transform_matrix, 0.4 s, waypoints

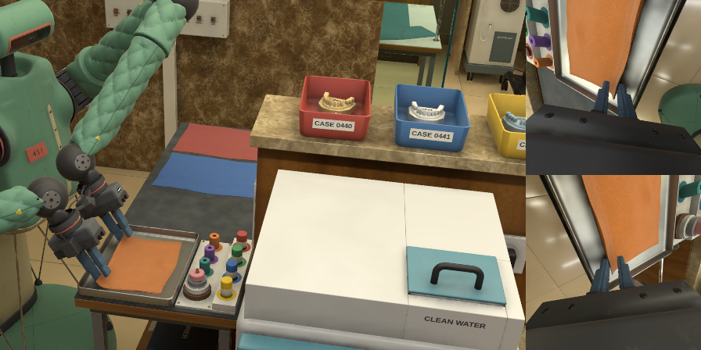R 579 -376 31, 49 12 -87, 84 20 50, 16. L 542 -225 32, 48 11 -87, -84 -20 -50, 16. Base. Camera 1360 -1414 998, -32 81 -49, 92 39 4
right matrix: -0.235 0.842 0.485 0.579 0.972 0.203 0.118 -0.376 0.001 0.500 -0.866 0.031; gripper: 0.016
left matrix: 0.233 -0.843 0.484 0.542 -0.973 -0.203 0.114 -0.225 0.002 -0.497 -0.868 0.032; gripper: 0.016
base: 0.000 0.000 0.000

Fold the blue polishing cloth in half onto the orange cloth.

right matrix: -0.235 0.859 0.455 0.562 0.972 0.206 0.113 -0.377 0.004 0.469 -0.883 0.062; gripper: 0.019
left matrix: 0.232 -0.864 0.447 0.524 -0.973 -0.206 0.107 -0.227 -0.001 -0.459 -0.888 0.063; gripper: 0.019
